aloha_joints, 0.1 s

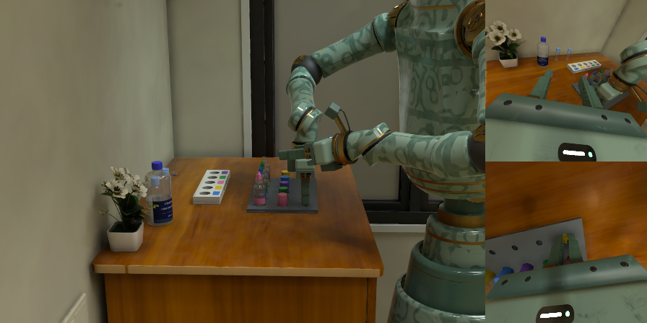R joints 71 30 -101 106 -146 89 68, 378 -102 27, -1 0 -100, 20 98 0, 11. L joints 38 55 -72 128 -22 -30 -95, 443 77 197, 70 -68 -21, -70 -71 -1, 52. Torso joints 312. Base. Camera 666 1384 520, -8 -96 -25, -100 9 -2
[0.667, 0.955, -1.252, 2.237, -0.378, -0.528, -1.655, 0.47, 1.244, 0.516, -1.764, 1.857, -2.546, 1.556, 1.190, 0.10, 0.312, 0.000, 0.000, 0.000]

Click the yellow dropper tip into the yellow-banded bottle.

[0.667, 0.955, -1.252, 2.237, -0.378, -0.529, -1.655, 0.47, 1.245, 0.516, -1.764, 1.860, -2.546, 1.558, 1.191, 0.07, 0.312, 0.000, 0.000, 0.000]
